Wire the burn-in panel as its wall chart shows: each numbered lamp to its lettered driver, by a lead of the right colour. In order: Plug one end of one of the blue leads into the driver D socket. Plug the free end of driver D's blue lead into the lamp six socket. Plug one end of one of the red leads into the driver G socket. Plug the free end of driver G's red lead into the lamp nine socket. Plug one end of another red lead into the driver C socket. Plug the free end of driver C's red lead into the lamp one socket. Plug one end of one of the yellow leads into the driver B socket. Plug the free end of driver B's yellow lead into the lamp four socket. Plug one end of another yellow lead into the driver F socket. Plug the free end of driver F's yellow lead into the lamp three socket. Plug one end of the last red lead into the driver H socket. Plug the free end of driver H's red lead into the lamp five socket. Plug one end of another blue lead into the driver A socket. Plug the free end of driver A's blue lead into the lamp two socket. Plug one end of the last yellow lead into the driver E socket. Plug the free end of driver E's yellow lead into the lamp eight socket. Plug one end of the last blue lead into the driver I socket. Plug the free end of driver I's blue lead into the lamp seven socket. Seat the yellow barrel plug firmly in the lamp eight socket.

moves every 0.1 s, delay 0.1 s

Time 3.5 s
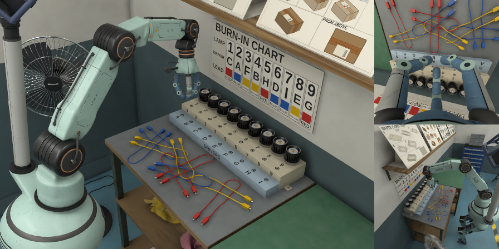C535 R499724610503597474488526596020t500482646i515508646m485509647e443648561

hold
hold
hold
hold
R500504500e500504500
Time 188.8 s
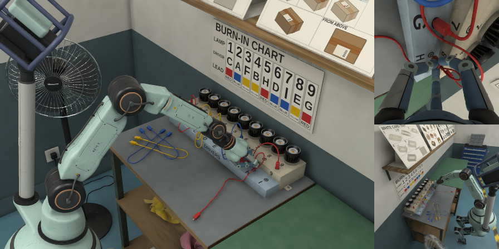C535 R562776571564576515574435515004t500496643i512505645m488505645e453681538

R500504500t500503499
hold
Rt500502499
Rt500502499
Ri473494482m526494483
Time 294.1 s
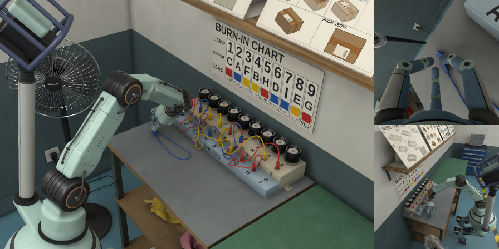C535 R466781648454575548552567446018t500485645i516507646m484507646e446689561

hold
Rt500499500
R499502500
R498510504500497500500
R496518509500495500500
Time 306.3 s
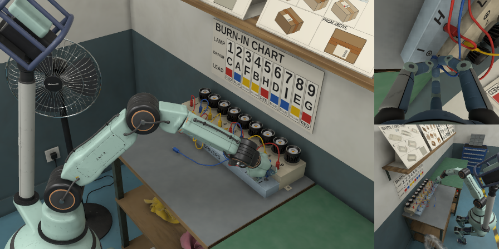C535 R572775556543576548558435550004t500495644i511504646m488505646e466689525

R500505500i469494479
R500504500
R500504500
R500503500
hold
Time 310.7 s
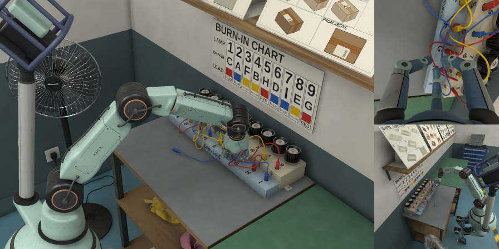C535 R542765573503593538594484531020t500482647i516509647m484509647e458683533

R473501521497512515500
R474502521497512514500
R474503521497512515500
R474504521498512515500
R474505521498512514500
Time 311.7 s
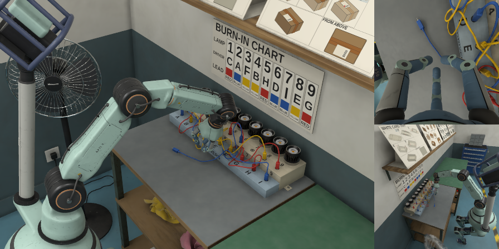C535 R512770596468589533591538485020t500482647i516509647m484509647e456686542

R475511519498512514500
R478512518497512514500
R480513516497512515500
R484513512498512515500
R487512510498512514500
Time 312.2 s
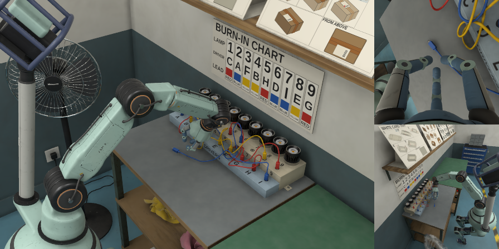C535 R500777605454580538572559463020t500482647i516509647m484509647e458689546

R490512508498510512500
R493511506498508509500
R496507502499504505500
hold
hold
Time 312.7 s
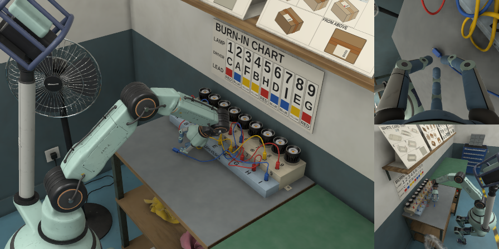C535 R496781608447574542558567454020t500482647i516509647m484509647e461692548

hold
R494505504
R489510508
R487513510
R488515509
R492515507500501499500
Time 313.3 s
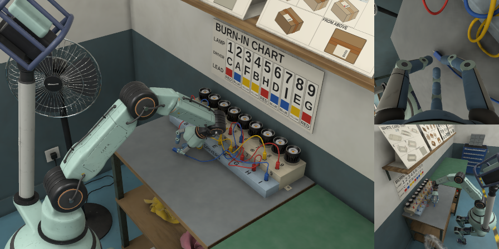C535 R492785611447574541558567454020t500482647i516509647m484509647e460693550

R495514504
R497511502
R499507501
R499504500
R499503500i501502501
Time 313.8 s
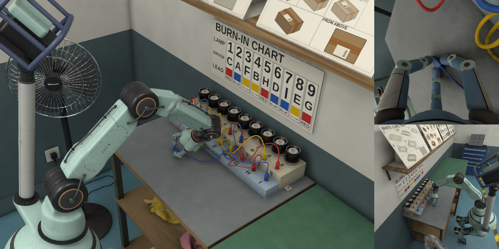C535 R490791613448575542558567453018t500482647i515507646m484507646e460694551

Ri501503501m500503501
Rt500505500i496501501m503501501
Ri496500501m503500501
Rt500505500i496500501m504500501
Rt500505500i501503500m499503500
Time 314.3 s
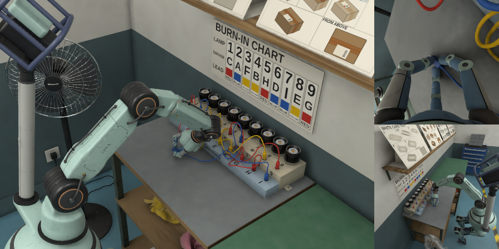C535 R490791613449575542558567453012t500487647i513505647m486505646e460694551

Rt500505500m499503500
Rt500505500
Rt500503498i493499498m506499498
Rt500504497i491497497m508497497
hold
Ri492497497m508498497
Rt500506497i491497496m509497496
Ri490497496m510497496
Rt500507496i488496495m511496495
Rt500508496i487496494m512496495
R500497499t500509495i486495493m513495493
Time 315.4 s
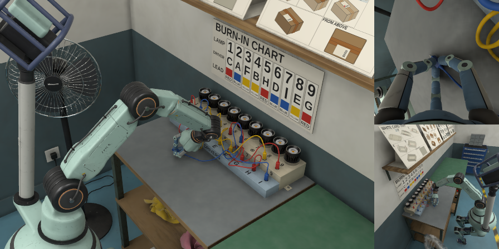C535 R490791613448575542558567454008t500491646i512504646m487505646e461694551

R501492498500499499500i485495492m515495492
R502486496501495495500i484494491m516494491
R503481495502491491500t500506497i482493490m518493490
R505478493502489488500i481493489m519493490
R508476491502488486500t500507496i480493488m520493489
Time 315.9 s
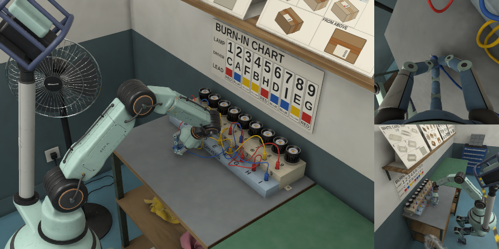C535 R491784611452579539568561461005t500495644i512504646m487504646e456688549

R511474489502487486500t500508495i479492487m521493487
R515472487502487486500i478492486m522492486
R519472486503487486500t500509495i477491485m523492486
R521474485503487486500i476491484m524492485
R523476485502487486500t500510495i475491484m525491484
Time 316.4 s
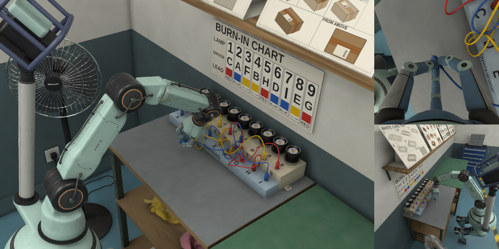C535 R499770604466588533589541482004t500495643i512504646m488504645e450681544

R524478486502488486500i474491483
R526480486502488486500m526491483
R527481486502487486500
R528483486502487486500t500509495
R530484487503487485500t500508495i474491482
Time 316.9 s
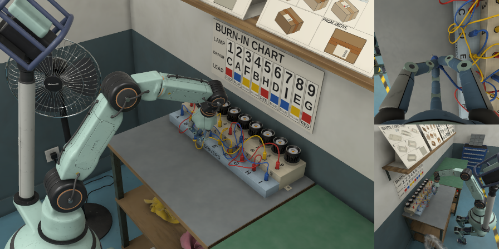C535 R513759596482593531598516507004t500496644i512504646m488504645e448679540

R531486488503488485500
R531487489502488486500
R533490491502487486500i473491482m527492482
R534492492503487486500
R535494493503488485500
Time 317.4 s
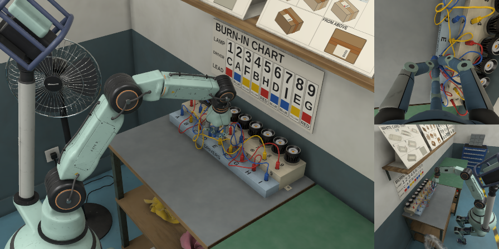C535 R531752590500594534595489531004t500496644i512504646m488505645e452680538

R535496494503488485500i474492482m526493483
R535501497503488486500
R535505499502488486500t500507496i473492482
R534510501502488485500
R531514503503488485500i473493483
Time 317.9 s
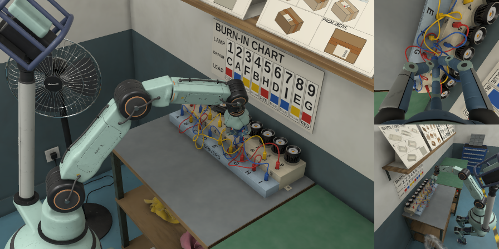C535 R551752588516590540579464550004t500496644i512505646m488505645e459686537

R525517504503487485500t500506497
R519519504503487485500m527493483
R513520504503488485500
R508518503503489486500t500513492i477488485m523489485
R504515502502490488500
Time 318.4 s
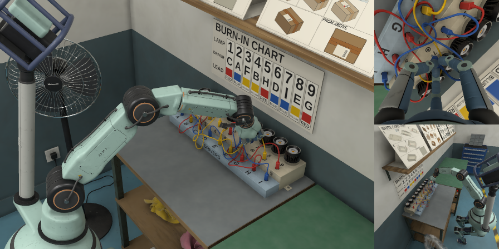C535 R563761591528582550552443564004t500496644i512505646m488505646e463690537

R502512501502492491500i476488484
R501507500501496495500i476489484
hold
hold
hold
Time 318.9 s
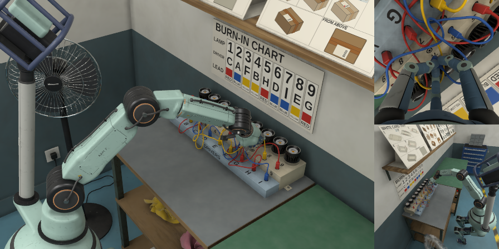C535 R564765591532577554539437567003t500497644i512504646m488504645e463690536

R499504502500500497500
R498508504500500495500
R499508503500500496500
R500506500
R500506499
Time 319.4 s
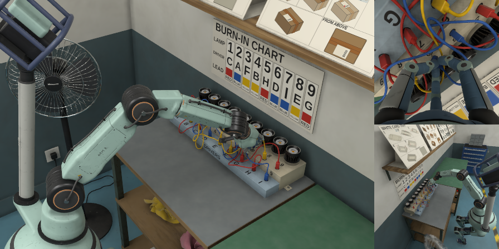C535 R563768592536576555535435567003t500497644i512504646m488504646e462689537

R500505500
R500504500
R500505501
hold
hold
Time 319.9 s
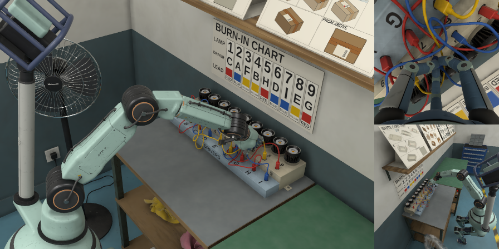C535 R563769592537575555535434567003t500498643i512505646m488505646e463689537

R501502500
R501499500
R500497501
R500496501
R500496500
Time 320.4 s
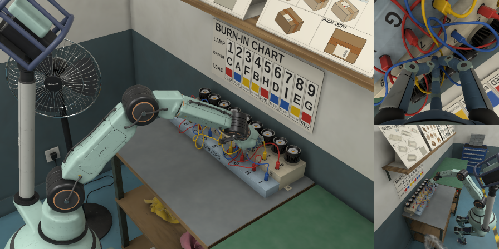C535 R563768592536575555535435567003t500497643i512504646m488505646e462689537

hold
hold
hold
R500503498501500500500
R500504497502500499500
R500505497
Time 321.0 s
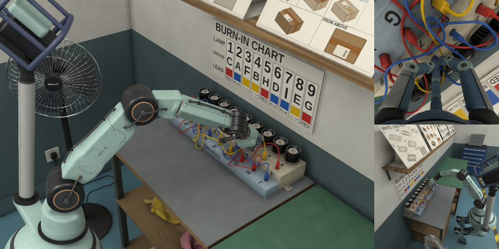C535 R563768591536575555535434566003t500497643i512504646m488505646e462689536

R500504499
R500504500
R500505501
hold
hold
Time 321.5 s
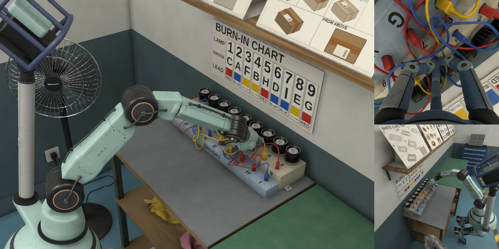C535 R563769591537574556535433566003t500498643i512505646m488505646e462689536

hold
R500506501
R500507501
hold
R501507501
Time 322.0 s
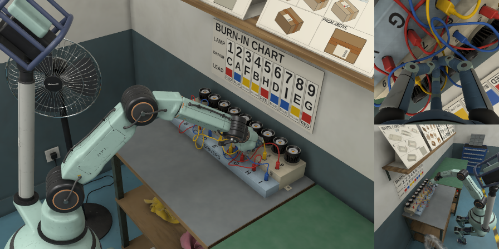C535 R563769591538574556534433565003t500498643i512505646m488505646e462689536

hold
hold
R500502502
R500497502
R501496501
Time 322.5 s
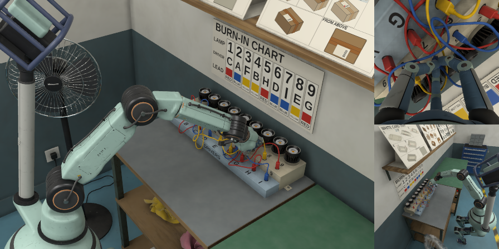C535 R563769591537574556535433566003t500498643i512504646m488505646e462689536

R500495500
R500497500
hold
hold
hold
R499502500499500501500
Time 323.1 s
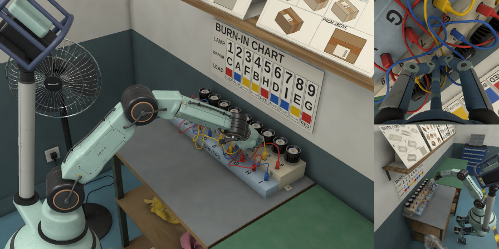C535 R564767591537574556535433566003t500498643i512504646m488505646e462688536

R499504500
R499504500499500501500
R499504500
R500503500
R500503500
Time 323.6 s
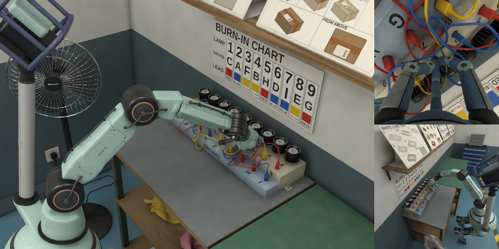C535 R563769591536575555536435567003t500498643i512505646m488505646e462689537

R501503500
hold
hold
R502505502
R503508503500499500500
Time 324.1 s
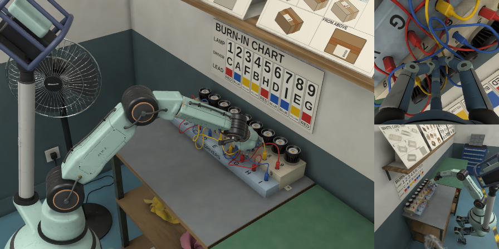C535 R563769591536575555536434567003t500498643i511505646m488505646e463689537

R504510502500493500500
R504512501500487500500
R504513501500484500500
R504513502500485500500
R503511502500491500500
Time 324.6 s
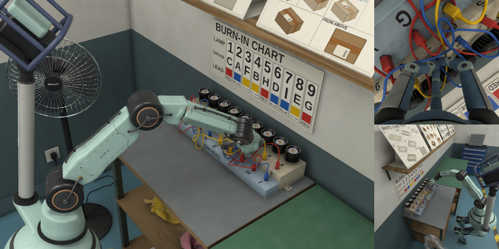C535 R564771591526575561522434572003t500499642i511506646m487506646e469695535

R503509503
R503505504499499501500
R503501504
R502501503
R502502503
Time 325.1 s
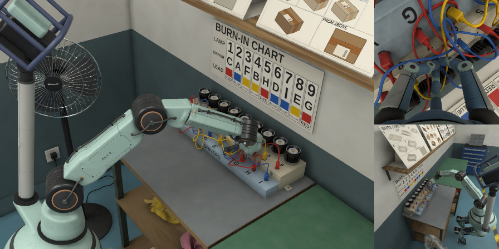C535 R564771591522576562519435573003t500498643i511506646m487504646e470696535

R502502503
hold
R502503503500501500500
R501506503500506500500
R500510503500512499500
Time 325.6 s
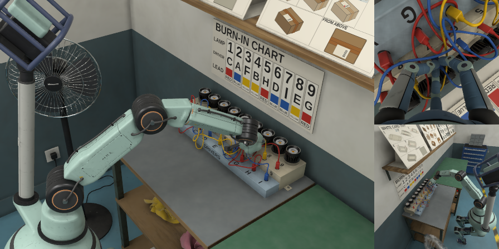C535 R564771591523576561520435573003t500498642i511506646m487505646e469695535

R499512504500516500500
R500513504500516501500
R501513504499510501500
R502511504
R502507504
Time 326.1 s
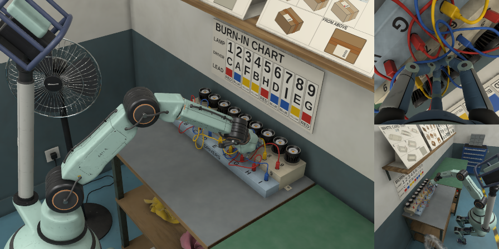C535 R563772591536575555535434567003t500500641i512505646m488507646e464690537

R503503504
R502503504
hold
R502504503
hold
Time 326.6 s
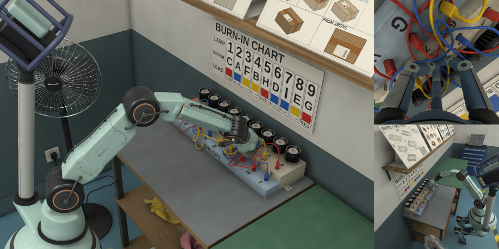C535 R563771591536576555535435567002t500499642i512504646m488506646e464690537

hold
R502501503
R502499503
R502499503
hold
hold
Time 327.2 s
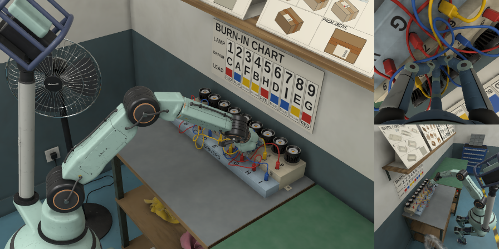C535 R563771591535576554536435567002t500498642i512503646m488505646e464690537

hold
Rt500508495i478491486m522489486
Rt500498499i488496493m512495493
Rt500488503i499503499m501501499
Rt500485505i503506501m497504501
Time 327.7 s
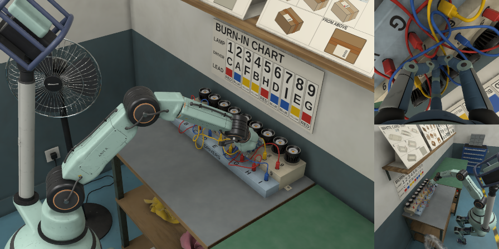C535 R564771592536576554536435567005t500495642i513503646m487505646e464690537

Rt500485505i504507501m497505501
Rt500493502i503507501m497505501
Rt500498500i502505501
Ri501502501m499501500
R499496499
